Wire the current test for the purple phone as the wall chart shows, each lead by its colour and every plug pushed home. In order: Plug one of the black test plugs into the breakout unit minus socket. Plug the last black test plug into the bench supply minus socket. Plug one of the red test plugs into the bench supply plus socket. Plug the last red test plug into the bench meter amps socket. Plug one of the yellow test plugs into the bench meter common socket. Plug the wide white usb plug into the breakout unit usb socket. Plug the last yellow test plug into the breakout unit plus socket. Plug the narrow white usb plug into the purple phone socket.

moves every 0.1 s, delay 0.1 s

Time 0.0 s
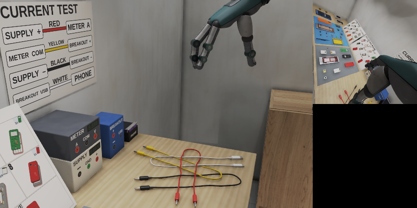C519 R538526409500600499402500480096t515488623i521606624m504606625e647445436

hold
Rm500498500
Ri498500500m500481499
Ri496500500m500456485
Ri495500500m501445462
Rm502459456
Ri498500500m502482469
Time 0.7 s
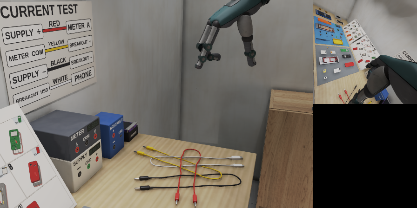C519 R538526409500600499402500480076t515488623i517605624m505553599e647445436

Rm501496487
Rm500499494
Rt500501500i499499500m500500495
R497505503499502500500t500503501i500496501
R493514507497506501500t500511503i500489503m500500497
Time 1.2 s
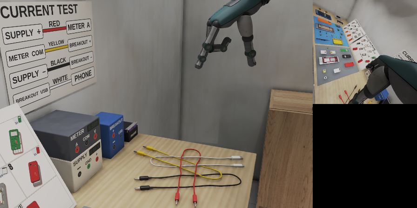C519 R538526409500600499402500480070t515489623i515604624m506544575e647445436

R487524511495510501500t500504501i500497501m500500499
R482532516494514501500i500499500m500500501
R478541520492517502500t500502499i500498499m500500501
R475548524491519503500t500504500i500496500
R473552526490520504500t500504500i500496500
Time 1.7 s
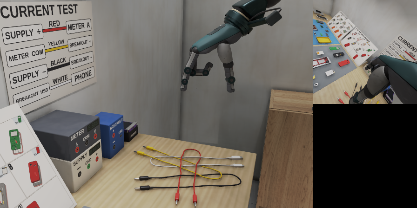C519 R528543416496599487400497505059t515496625i515597625m506544574e635443433

R472553527489520505500t500505500i500494500
R472553528489520505500t500509496i500490492
R473554529489519505500t500510492i500495498
R473554528489518505500t500511486i500496492
R473554528489518506500t500503494i500495491
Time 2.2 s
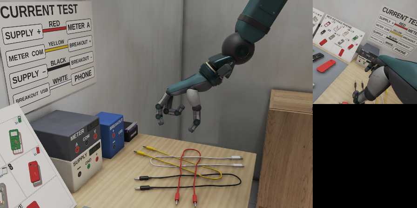C519 R513572429482594471409495542042t516508619i515587622m506544574e600449433

R473553528489517506500t500504491i501489486
R474551526490516506500t500506493i500496491
R476547524490514506500t500506493i500497495
R479542522491513505500t500504497i500497499
R483537519493510504500t501505499i501495500
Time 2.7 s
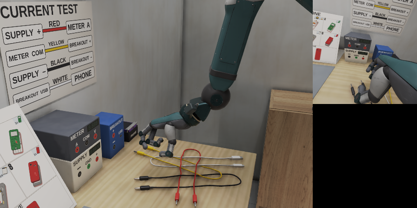C519 R498600441463585461426498567028t516517607i516577608m506544574e568471440

R488533515495508503500t501505500i501495500
R493528510497505502500i501496500
R497523505499502502500i500497500
R499515503500501501500t500501500
R500506502t500501500
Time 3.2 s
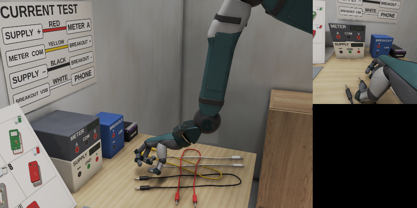C519 R493615446456580460433500574019t517523607i517570608m506544574e557488445

Rt500499499i500498499m500500499
Rt500502499i501495499m500500497
R500500500t500501500i500501500m501500500
R500505500i500502501m500500501
R501512500
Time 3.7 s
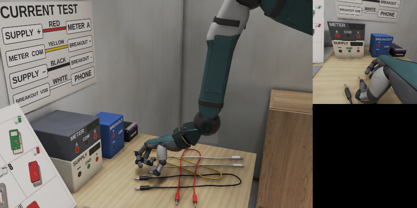C519 R493616446455580460433500574017t517524606i517568607m507543573e556490445

R501514500
R501512500
R501508500
hold
hold
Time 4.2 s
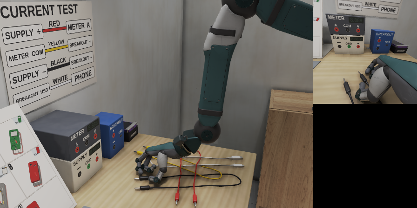C519 R493622446455580460433500574018t517524606i517570608m506544574e553495445

hold
R500501500
R500502500
R500502500
R500502500
R500502500
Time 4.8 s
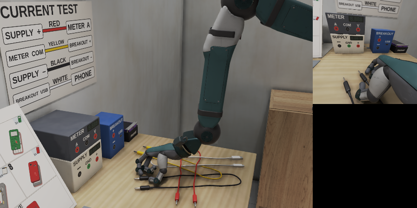C519 R493623446455580460433500574018t517524606i517570608m506544574e553496445

R500502500
R500502500
R500503500t500499500
R500504500
R500500500
Ri499500500
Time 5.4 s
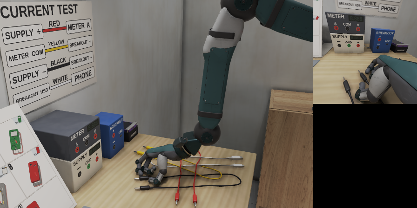C519 R493623446455580460433500574018t517524606i517570608m506544574e553497446

hold
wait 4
Rt500505500i500495500
R500500501
hold
R500500500i500495500
